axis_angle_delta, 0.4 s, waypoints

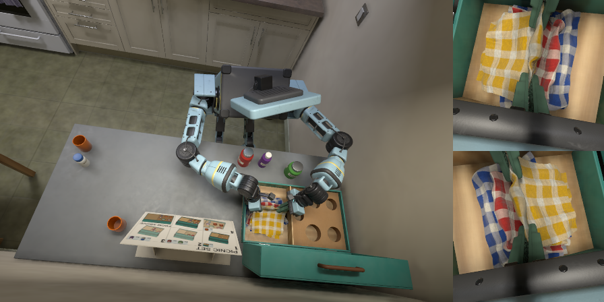R 656 18 77, 28 45 -85, 96 -14 25, 3. L 665 115 78, 16 -51 -85, -96 13 -25, 3. Base. Camera 842 -293 1111, -42 14 -90, 5 99 13

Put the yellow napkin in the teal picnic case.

right position: -2.1 0.3 -1.1; rotation: 0.07 0.98 0.18 2.6; gripper: 0.2
left position: -2.1 0.3 -1.1; rotation: 0.07 1.00 -0.04 2.3; gripper: 0.1
base: 0.0 0.0 0.0
